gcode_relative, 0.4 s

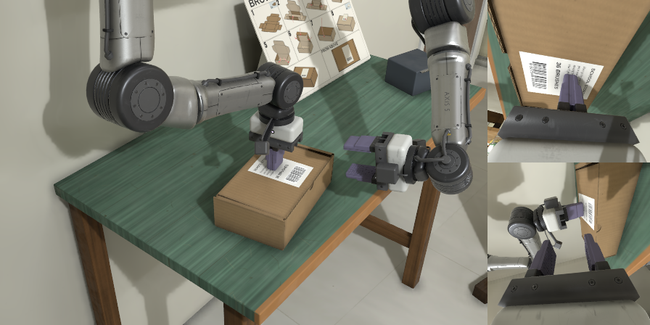R -159 -60 152, 90 40 -17, -16 -7 -98, 50. L -10 6 90, 0 0 -100, 92 40 0, 0. Base. Camera -743 647 770, 65 -50 -58, -61 -79 -1

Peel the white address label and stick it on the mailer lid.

T2 G91 G1 X-11.0 Y-4.0 Z-5.2 A0.0 B0.0 C0.0 S0.2
